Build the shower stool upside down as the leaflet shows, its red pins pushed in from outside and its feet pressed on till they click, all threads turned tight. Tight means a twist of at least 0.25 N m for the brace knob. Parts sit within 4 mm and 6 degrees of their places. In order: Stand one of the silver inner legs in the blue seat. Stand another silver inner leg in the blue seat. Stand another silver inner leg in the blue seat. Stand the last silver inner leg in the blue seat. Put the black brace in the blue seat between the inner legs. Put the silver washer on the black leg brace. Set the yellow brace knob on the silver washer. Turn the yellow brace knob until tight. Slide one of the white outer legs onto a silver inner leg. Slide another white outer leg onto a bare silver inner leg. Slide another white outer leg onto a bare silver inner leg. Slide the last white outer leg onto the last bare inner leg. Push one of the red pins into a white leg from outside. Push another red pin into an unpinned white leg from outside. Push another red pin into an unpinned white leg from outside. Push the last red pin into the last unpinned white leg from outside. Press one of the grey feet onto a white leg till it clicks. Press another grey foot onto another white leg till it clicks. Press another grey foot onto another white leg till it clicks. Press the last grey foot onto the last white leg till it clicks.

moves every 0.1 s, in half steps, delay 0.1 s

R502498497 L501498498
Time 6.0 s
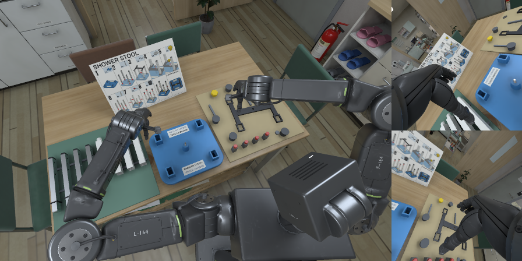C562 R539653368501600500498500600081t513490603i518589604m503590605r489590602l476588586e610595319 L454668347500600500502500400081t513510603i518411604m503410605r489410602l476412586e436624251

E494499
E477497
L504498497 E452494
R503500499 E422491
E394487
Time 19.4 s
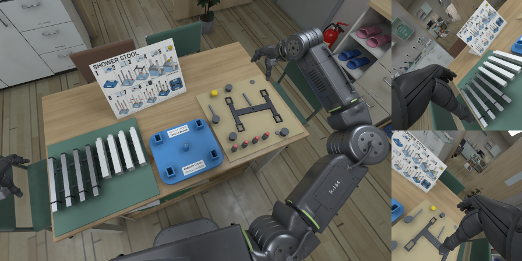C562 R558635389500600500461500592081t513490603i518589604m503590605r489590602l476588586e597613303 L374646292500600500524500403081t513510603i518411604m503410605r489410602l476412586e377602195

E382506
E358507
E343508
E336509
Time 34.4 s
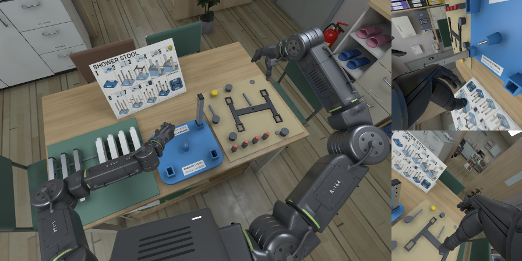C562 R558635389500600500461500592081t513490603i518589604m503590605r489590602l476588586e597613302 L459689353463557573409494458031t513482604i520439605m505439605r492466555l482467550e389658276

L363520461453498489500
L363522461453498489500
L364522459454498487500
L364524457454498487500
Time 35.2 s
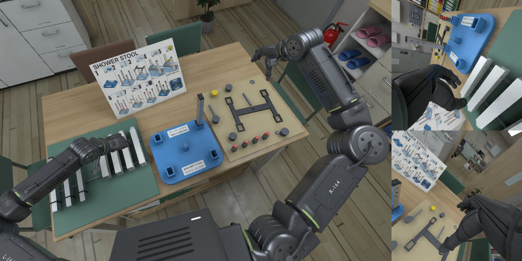C562 R558635389500600500461500592081t513490603i518589604m503590605r489590602l476588586e597613302 L413699337474591533408487463031t513482604i520439605m505439605r492466555l482467550e369642251

L372532444465498481500
L372534440467498482500
L375536437472496481500e491500467
L378538434474494479500
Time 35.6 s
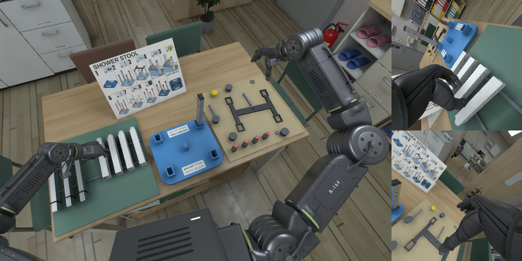C562 R558635389500600500461500592081t513490603i518589604m503590605r489590602l476588586e597613302 L395704329483597516407490465031t513482604i520439605m505439605r492466555l482467550e367643245

L385540433480494479500
L394542435482494479500
L418540447488494483500
L445536462491496487500
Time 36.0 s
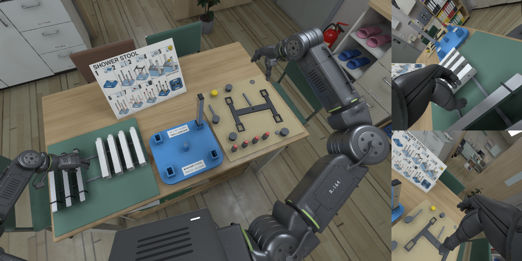C562 R558635389500600500461500592081t513490603i518589604m503590605r489590602l476588586e597613302 L376712317496600504407498463031t513482604i520439605m505439605r492466555l482467550e366644240

L470524478493498494500
L488514491
L497506495
hold
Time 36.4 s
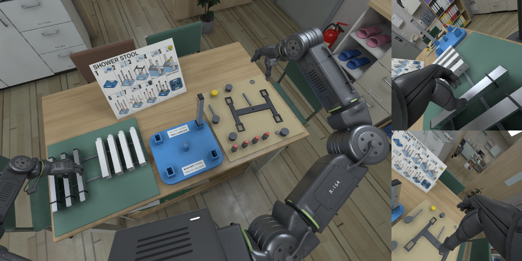C562 R558635389500600500461500592081t513490603i518589604m503590605r489590602l476588586e597613302 L370716313500600500408500461031t513482604i520439605m505439605r492466555l482467550e367646241

hold
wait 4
L504498501
hold
hold
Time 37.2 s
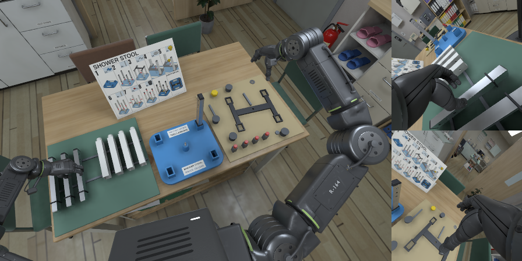C562 R558635389500600500461500592081t513490603i518589604m503590605r489590602l476588586e597613302 L370716314500600500408500461031t513482604i520439605m505439605r492466555l482467550e367646241

hold
hold
L501514496
L499528496500500498500
L499544496
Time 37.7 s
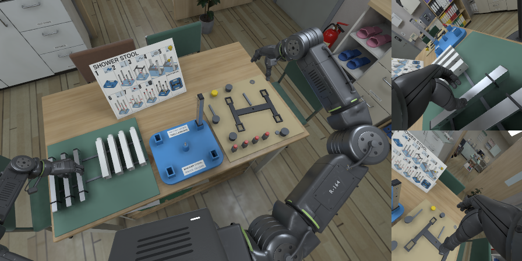C562 R558635389500600500461500592081t513490603i518589604m503590605r489590602l476588586e597613302 L371717314500600500408500461031t513482604i520439605m505439605r492466555l482467550e367647241

L499550498t500497500i500502500m500502500
L500546498t500495500i500504500m500504500
L500534498m500504500
L500518498t500495500i500504500m500505500
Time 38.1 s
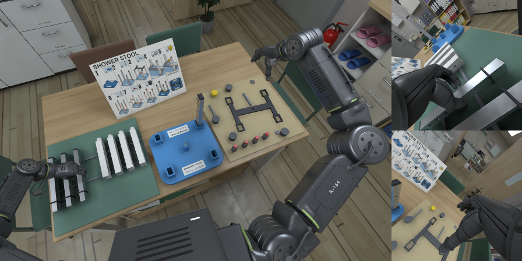C562 R558635389500600500461500592081t513490603i518589604m503590605r489590602l476588586e597613302 L370726313501600500408501461025t513479604i520442605m505441605r492466555l482467550e369651244

Lt500496500i500504500m500505500
L500502498t500496500i500504500m500505500
Lt500501500i500504500m500502500
Lt500497499i500501500
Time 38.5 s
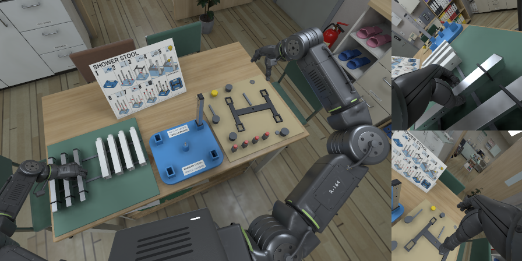C562 R558635389500600500461500592081t513490603i518589604m503590605r489590602l476588586e597613302 L370727313501600500408501461018t513476605i520446605m505446605r492466555l482467550e369652244

Lt501489497i500503499m500504498r500500499l500500499
Lt502482494i499506498m500507497r500500497l501500498
L500494498t502481494i499507498m499508497
L500466498i499508497l501500498
L504436501501500502500m499509496r500500498l500500498e487466485
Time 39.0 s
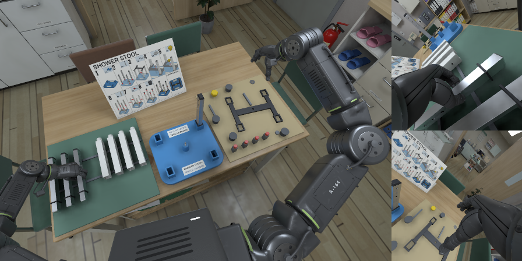C562 R558635389500600500461500592081t513490603i518589604m503590605r489590602l476588586e597613302 L370727313501600500408501461015t513474604i520446605m505446605r492466553l483467548e369651243

L522416518508498510500t501484494r500500498e485454478
L544412537516496520500m500509496r500500498l500500498
L571420554522496530500
L590430563526496535500i499508498r500500498l501499498
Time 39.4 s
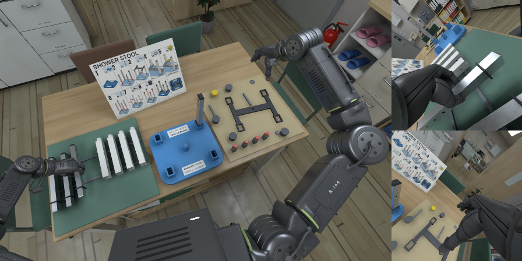C562 R558635389500600500461500592081t513490603i518589604m503590605r489590602l476588586e597613302 L374714317493600505408495460015t513474604i520446605m505447605r492466551l482467546e366644239

L604436562533496535500
L614440556538498532500
L620442549540500528500r500499498l500499499
L623444544541502524500
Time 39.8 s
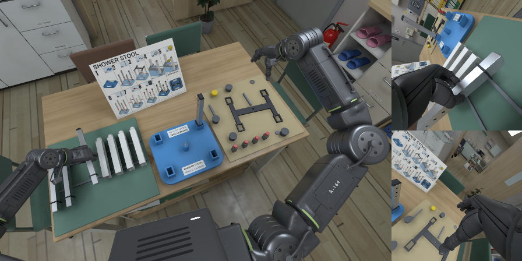C562 R558635389500600500461500592081t513490603i518589604m503590605r489590602l476588586e597613302 L391703329472593523412484456015t513474604i520446605m505446605r492466549l483466544e366641241

L622446540544504521500
L619452537545506517500r500499499l499499499e512504544
L613458536548508516500e515514547
L608464537548510514500e521530550
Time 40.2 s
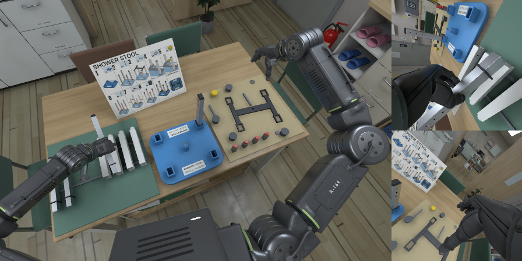C562 R558635389500600500461500592081t513490603i518589604m503590605r489590602l476588586e597613302 L409695336462582543413483454015t513474604i520446605m505446605r492465548l482465543e367641245

L603470535548510514500e525540551
L598476536547510511500e530552553
L592480535547510511500e537558552
L588484536549510512500e542564549
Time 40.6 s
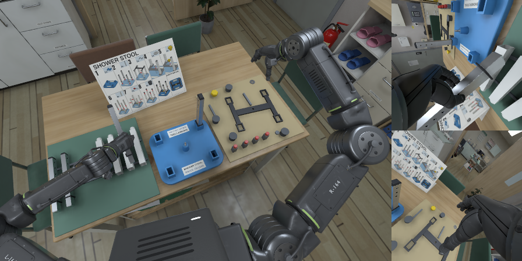C562 R558635389500600500461500592081t513490603i518589604m503590605r489590602l476588586e597613302 L429688344459561568411490455015t513474604i520446605m505446605r492465547l481465543e373649256

L582490536549510512500
L577496537549508512500
L571502538549508512500
L563508536548506514500
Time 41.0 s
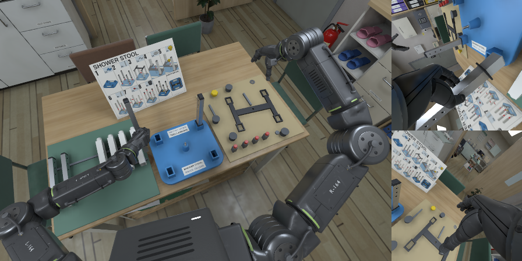C562 R558635389500600500461500592081t513490603i518589604m503590605r489590602l476588586e597613302 L444686352460537584409496458015t513474604i520446605m505446605r492465547l481465543e381661264

L554514534546506513500
L543522527542504514500
L528522519534504512500
L514522510526502510500
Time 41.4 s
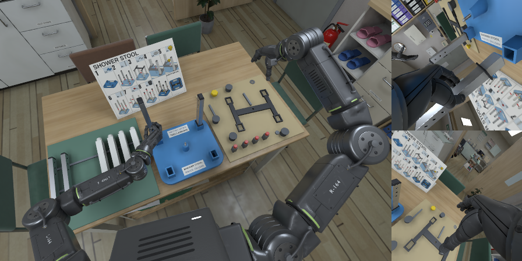C562 R558635389500600500461500592081t513490603i518589604m503590605r489590602l476588586e597613302 L453687357461513591408500461015t513474604i520446605m505446605r492465547l481465543e388670266

L505516503
L500510500509500504500
hold
hold
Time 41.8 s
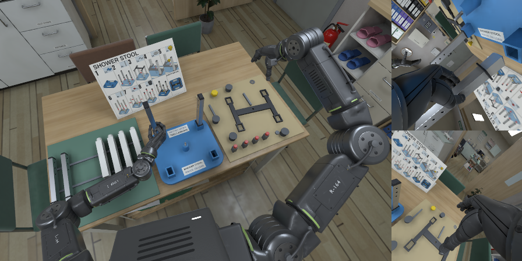C562 R558635389500600500461500592081t513490603i518589604m503590605r489590602l476588586e597613302 L455689359462500592408501462015t513474604i520446605m505447605r492465547l481465543e392677265

hold
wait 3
L497498497
hold
hold
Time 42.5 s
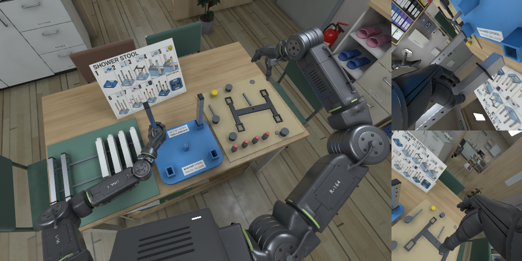C562 R558635389500600500461500592081t513490603i518589604m503590605r489590602l476588586e597613302 L455689359462500592408500462015t513474604i520446605m505447605r492465547l481465543e392677264

hold
L497514497500502502500
L497528497501504504500
L497536497e503508495
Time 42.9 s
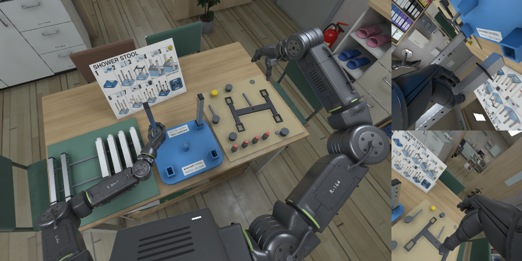C562 R558635389500600500461500592081t513490603i518589604m503590605r489590602l476588586e597613302 L455692359463500593407499463015t513474604i520446605m505447605r492465547l481465543e392677264

L497534497
L499540498
L499546498
L499546498
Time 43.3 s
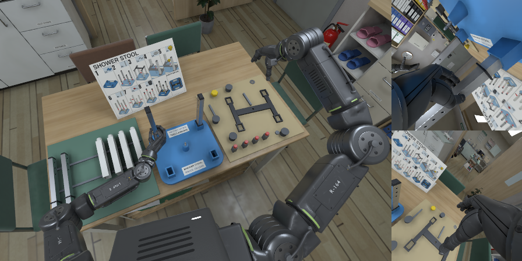C562 R558635389500600500461500592081t513490603i518589604m503590605r489590602l476588586e597613302 L455698359464499593407499464015t513474604i520446605m505446605r492465547l481465543e393679263

L499536498t501484495i498509497r499499499l501500500
L499522498
L499510498498500500500
hold
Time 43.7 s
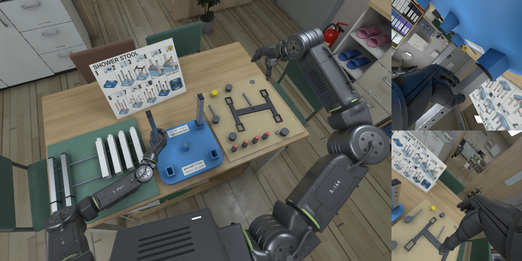C562 R558635389500600500461500592081t513490603i518589604m503590605r489590602l476588586e597613302 L455704359464499593407499464015t513474604i519446605m505447605r491464547l482465543e395682262

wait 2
L499498498t501488496i500507498m500506497
L499496498t500496499i500502499m500502499
Lt500501500i500499500m500499500
Lt500501500i499499500m500499500
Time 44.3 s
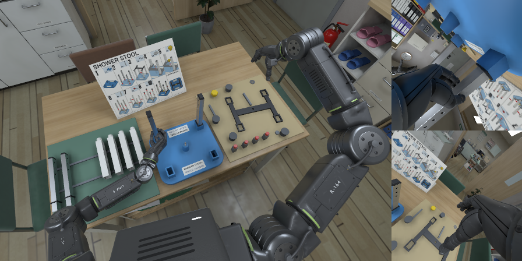C562 R558635389500600500461500592081t513490603i518589604m503590605r489590602l476588586e597613302 L455704359464500593407498464017t513475604i519446605m505446605r491464547l482465543e395682262

Lt500502500i500498500m500498500
L499496496t500502500i500498500m500498500
L505488479t500506500i500494500m500494500r500501501l500501501
L510480459t500507500i500494500m500493500l500500502
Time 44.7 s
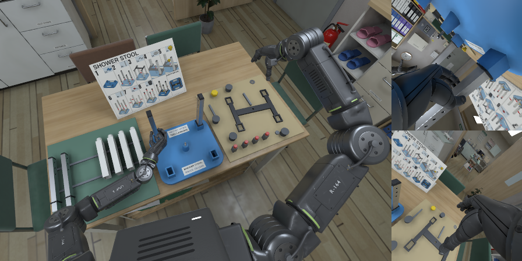C562 R558635389500600500461500592081t513490603i518589604m503590605r489590602l476588586e597613302 L455703358464500593407499464024t513478604i519442605m505443605r491464547l482465543e394682261

L506470433494500499500r500500504l500501503
L493466420486498499500t500501500i501499500m500499500r500501503l501503504e455472473
L458470418474496498500r500501506l501502504e434450466
L427480427462494497500l500500503e424430459
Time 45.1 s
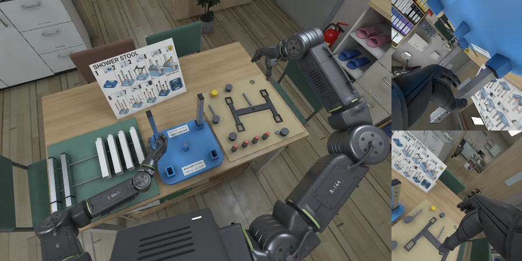C562 R558635389500600500461500592081t513490603i518589604m503590605r489590602l476588586e597613302 L454698346463507593407497463032t513483604i520439605m505438605r491466551l482467547e387678257

L404486438456492495500r500500504l500500502e419416452
L396488444452490495500e423408451
L393488447452488495500e432404449
L392490451452488493500l501500501e443404447
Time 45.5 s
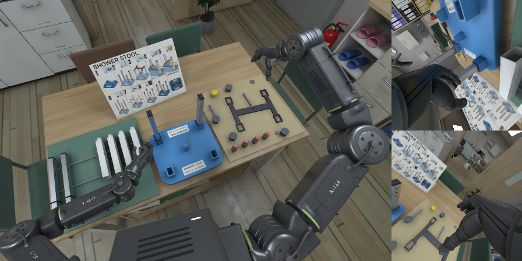C562 R558635389500600500461500592081t513490603i518589604m503590605r489590602l476588586e597613302 L437697336459532585409489460031t513482604i520439605m505439605r491466555l482467549e374663248

L394490454452488493500
L393490458453486491500
L391490459453486491500
L391492459453486489500
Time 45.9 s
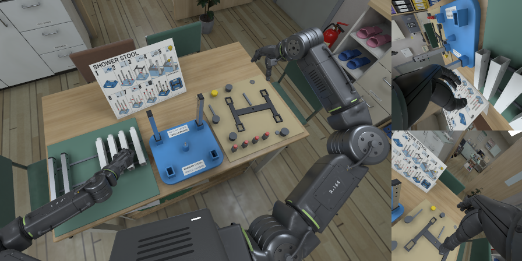C562 R558635389500600500461500592081t513490603i518589604m503590605r489590602l476588586e597613302 L419697328455556570411481458031t513482604i520439605m505439605r491466555l482467550e367648238

L388494461454486487500
L386496462454484485500
L381498463455486483500
L379500463455486481500
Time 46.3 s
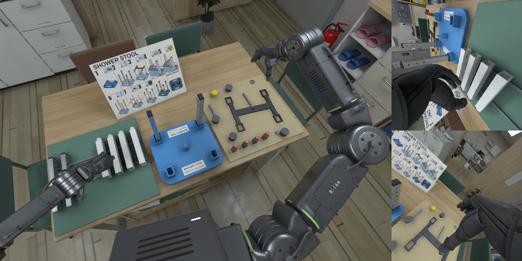C562 R558635389500600500461500592081t513490603i518589604m503590605r489590602l476588586e597613302 L399697321456576548413476457031t513482604i520439605m505439605r491466555l482467550e364639228

L375506464459488476500
L371514463462490470500
L367526464467494465500
L369538464472498462500
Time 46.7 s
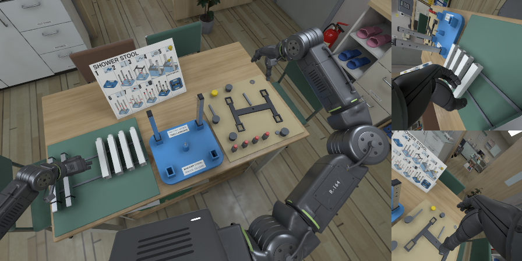C562 R558635389500600500461500592081t513490603i518589604m503590605r489590602l476588586e597613302 L378700314467591526412480457031t513482604i520439605m505439605r491466555l482467550e364637223

L380554467479502460500
L395566473487504462500
L427566480493504471500
L456558487496502483500
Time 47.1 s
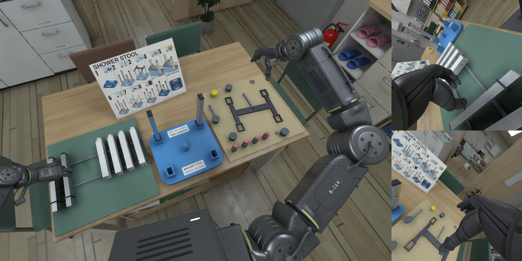C562 R558635389500600500461500592081t513490603i518589604m503590605r489590602l476588586e597613302 L361709309488598517408495460031t513482604i520439605m505439605r491466555l482467550e364639227

L479538493
L493520496499500498500
L499508498
hold
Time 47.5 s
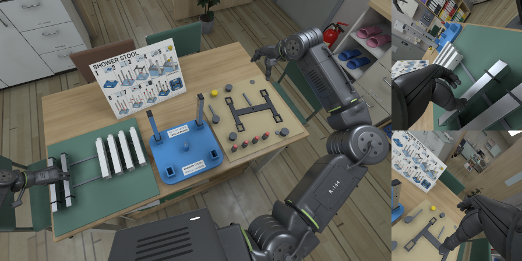C562 R558635389500600500461500592081t513490603i518589604m503590605r489590602l476588586e597613302 L357716308494599516408500461031t513482604i520439605m505439605r491466555l482467550e365644232

hold
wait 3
L502498499
L504496499
hold
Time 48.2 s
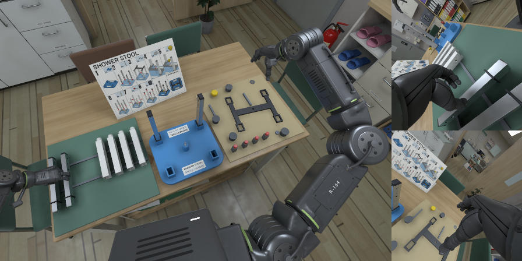C562 R558635389500600500461500592081t513490603i518589604m503590605r489590602l476588586e597613302 L357716308493599515408500461031t513482604i520439605m505439605r491466555l482467550e365644232

hold
hold
L500514500e501502513
L500530500502502500500e504510517
L500544502e507516522
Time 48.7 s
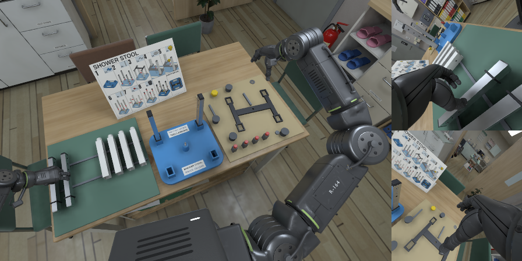C562 R558635389500600500461500592081t513490603i518589604m503590605r489590602l476588586e597613302 L358717308493599516408500461031t513482604i520439605m505439605r491466555l482467550e365644234

L500552500t500498500i500502500m500502500e509524523
L500544498t500496500i500504500m500504500e505522524
L500534498t500496500i500504500m500504500
L500518498t500496500i500504500m500504500
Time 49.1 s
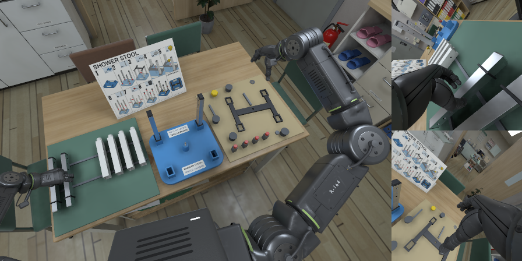C562 R558635389500600500461500592081t513490603i518589604m503590605r489590602l476588586e597613302 L357726308494598516408500462026t513480604i520441605m505441605r491466555l482467550e366648237

L500508498t500496500i500504500m500504500
Lt500496500i500504500m500504500
Li500504500m500504500
Lt500501500i500501500m500499500
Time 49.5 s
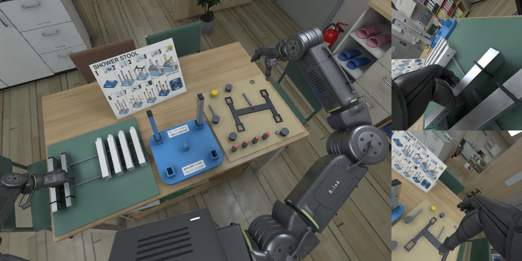C562 R558635389500600500461500592081t513490603i518589604m503590605r489590602l476588586e597613302 L357727308493598516408500462018t513476605i520446605m505446605r491466555l482467550e367648237

Lt500494498i499502499m500502499r500500499l500500499
Lt501486496i499505498m500505498r500500497l500500498
L500494498t502482494i499507498m500508497
L502468499i499508498l501500498
L502434500502500500500m499508497r500500498l501500498
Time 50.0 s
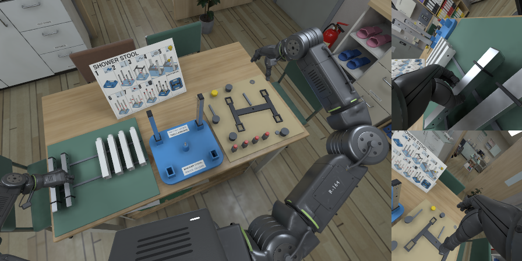C562 R558635389500600500461500592081t513490603i518589604m503590605r489590602l476588586e597613302 L357727308493598516408500462016t513474604i520446605m506446605r491466553l482467548e367648237

L507398504507504506500t501485495i499509497r500500498
L517380508513506513500m499509496r500500498l500500498
L535386517517512523500r500500498l500500498
L551406527522518530500
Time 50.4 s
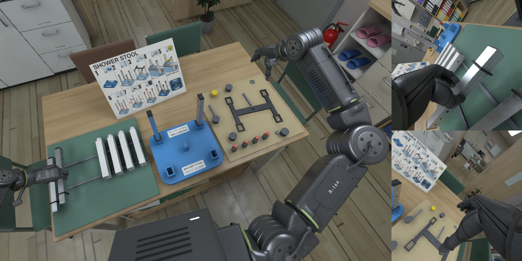C562 R558635389500600500461500592081t513490603i518589604m503590605r489590602l476588586e597613302 L360708310487597522407496465015t513474604i520447605m505447605r492466551l482467546e365640228

L567432537523522532500i499508498m500508497r500500498l500499498
L576448541527522533500
L589460542529520532500
L599466540532520530500r500499499l500499499
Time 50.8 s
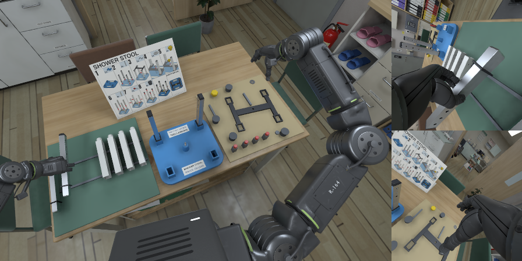C562 R558635389500600500461500592081t513490603i518589604m503590605r489590602l476588586e597613303 L371698317472588538405481475015t513474604i520446605m505446605r492466549l482466544e364637225

L609470541535518527500
L620472539537518525500e500500518
L629474537540516520500e501500529
L634476532541514516500r500499499e502508533
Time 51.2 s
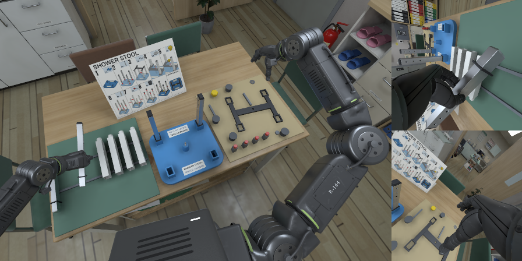C562 R558635389500600500461500592081t513490603i518589604m503590605r489590602l476588586e597613302 L391693325464572559407470479015t513474604i520446605m505446605r492465548l482465543e364637227

L637478527541512510500e504518542
L638480523539510507500
L639480521538508505500
L639482519536506503500
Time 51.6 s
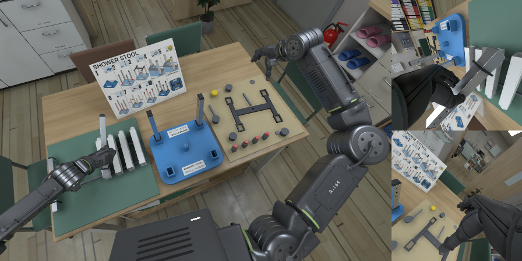C562 R558635389500600500461500592081t513490603i518589604m503590605r489590602l476588586e597613302 L414689331464554576407470478015t513474604i520446605m505446605r492464547l482465543e365641236

L640482517537504501500
L640482515537504499500
L639484513535502498500
L639486511535502498500
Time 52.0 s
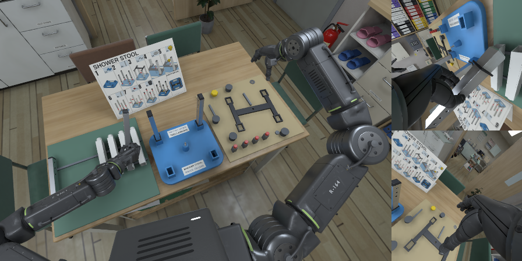C562 R558635389500600500461500592081t513490603i518589604m503590605r489590602l476588586e597613302 L439685334466537586407475474015t513474604i520446605m505446605r492464547l482465543e371654250

L640490509533500498500e579592589
L640492507532500497500e594590587
L640494507532500497500e606586581
L641496505530500497500e616584571
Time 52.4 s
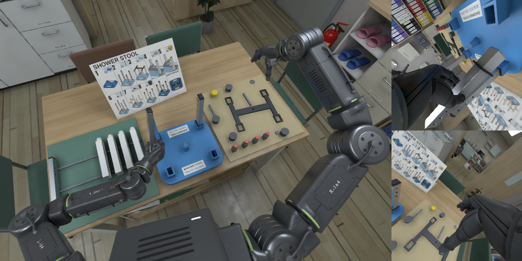C562 R558635389500600500461500592081t513490603i518589604m503590605r489590602l476588586e597613302 L463683337466521592406482470015t513474604i520446605m505446605r492464547l482465543e386669265

L641498505530498497500e625578561
L641502503528498496500e634570551
L641506503527498498500e636560541
L642508501527498498500
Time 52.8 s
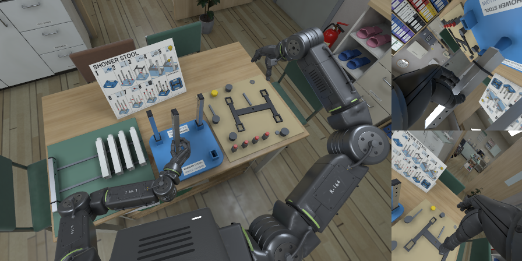C562 R558635389500600500461500592081t513490603i518589604m503590605r489590602l476588586e597613302 L484682338465508593407489466015t513474604i520446605m505446605r492464547l482465543e403679273

L642512501527498498500e645558506
L638518500527496498500
L628524500525498500500
L611528500522498501500
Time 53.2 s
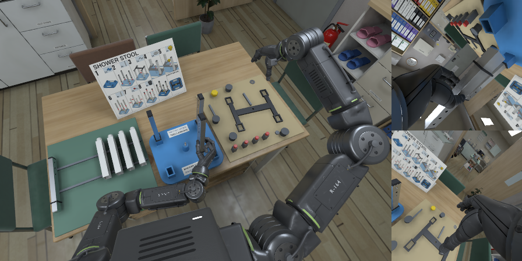C562 R558635389500600500461500592081t513490603i518589604m503590605r489590602l476588586e597613302 L508684339463494593407496463015t513474604i520446605m505446605r492464547l482465543e427689275

L581528499518500502500e586514486
L552528498514500503500e561518478
L525522498e534514479
L511516498503500503500
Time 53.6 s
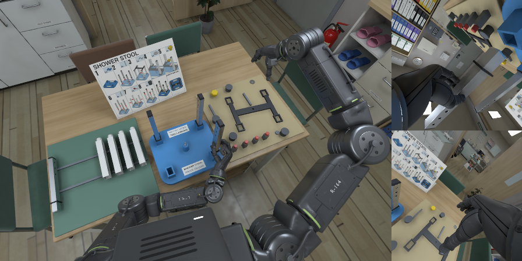C562 R558635389500600500461500592081t513490603i518589604m503590605r489590602l476588586e597613302 L523688339462483591408500462015t513474604i520446605m505446605r492464547l482465543e445693272

hold
hold
hold
hold
hold
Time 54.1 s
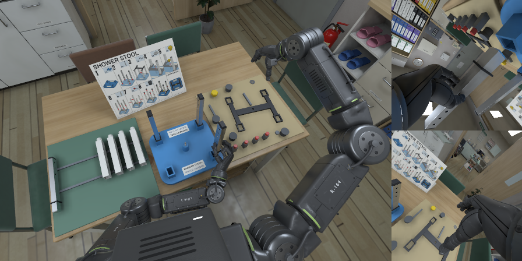C562 R558635389500600500461500592081t513490603i518589604m503590605r489590602l476588586e597613302 L523690339462483591408499462015t513474604i520446605m505446605r492464547l482465543e446694271

hold
hold
L496498499
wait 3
L497512497502502499500
L497526497504504499500
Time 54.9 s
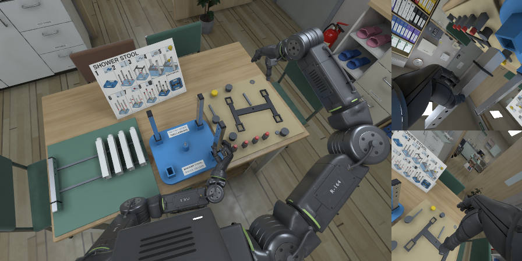C562 R558635389500600500461500592081t513490603i518589604m503590605r489590602l476588586e597613302 L523690339462483591408499462015t513474604i520446605m505446605r492464547l482465543e446694272

L497534497
L497534497
L497540497500502500500
L499546496i498509497m499509496
